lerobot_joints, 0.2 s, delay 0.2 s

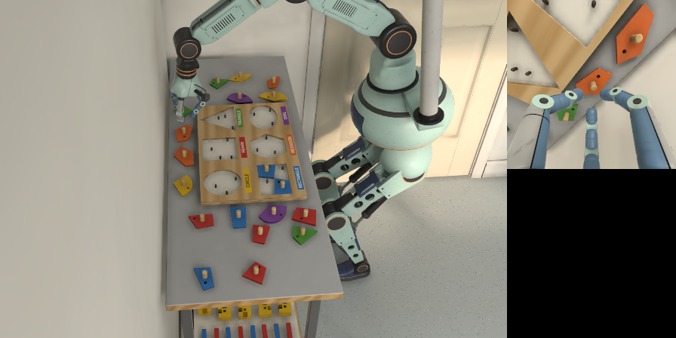R joints -6 42 72 -2 51 -1, 608 65 827, 9 0 -100, 98 16 9, 29, tips 0 -23 146, 20 11 146, -19 12 146. Torso joints 198. Base. Camera 568 1567 1952, -9 -74 -67, -99 11 1
{"j1.pos": -6.2, "j2.pos": 42.0, "j3.pos": 71.9, "j4.pos": -2.4, "j5.pos": 50.7, "j6.pos": -1.4, "grip.pos": 21, "thumb_x.pos": 0.0, "thumb_y.pos": -22.5, "thumb_z.pos": 146.5, "index_x.pos": 19.7, "index_y.pos": 11.4, "index_z.pos": 146.5, "middle_x.pos": -19.3, "middle_y.pos": 11.6, "middle_z.pos": 146.4, "t1.pos": 197.9, "forward.pos": 0.0, "left.pos": 0.0, "turn_left.pos": 0.0}

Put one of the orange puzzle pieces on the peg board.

{"j1.pos": -5.4, "j2.pos": 43.1, "j3.pos": 69.7, "j4.pos": -2.4, "j5.pos": 51.2, "j6.pos": 1.4, "grip.pos": 21, "thumb_x.pos": 0.0, "thumb_y.pos": -22.5, "thumb_z.pos": 146.4, "index_x.pos": 19.8, "index_y.pos": 11.5, "index_z.pos": 146.4, "middle_x.pos": -19.4, "middle_y.pos": 11.7, "middle_z.pos": 146.3, "t1.pos": 197.9, "forward.pos": -0.1, "left.pos": 0.1, "turn_left.pos": 0.0}
